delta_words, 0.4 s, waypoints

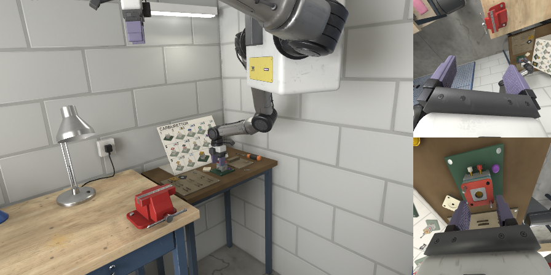R 31 564 1480, 1 100 -1, 63 -2 -77, 52. L -198 -73 851, 0 100 0, -16 0 99, 94. Base. Camera 618, -2 27 96, 100 6 0

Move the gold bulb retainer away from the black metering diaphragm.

R left 1 up 55 tipaway 0 B500500500
